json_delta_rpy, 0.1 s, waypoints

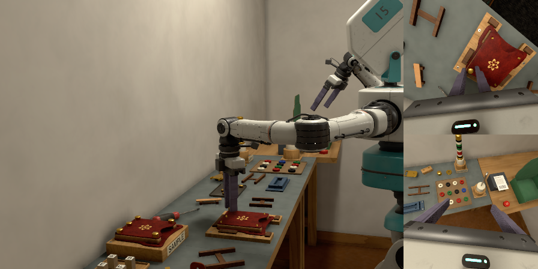R 462 -330 1132, 57 -3 -82, -6 -100 0, 128. L 420 493 889, 0 0 -100, -86 52 0, 27. Base. Camera -331 1575 1338, 61 -77 -16, -79 -62 -4

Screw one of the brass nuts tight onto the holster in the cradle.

{"right": {"position": {"x": 0.0, "y": -0.4, "z": -0.3}, "rotation": {"roll": 0.1, "pitch": 0.0, "yaw": 0.2}}, "left": {"position": {"x": -0.2, "y": 1.0, "z": 0.1}, "rotation": {"roll": 0.0, "pitch": 0.1, "yaw": 27.1}}, "base": {"forward": 0.2, "left": -0.1, "turn_left": 0.0}}
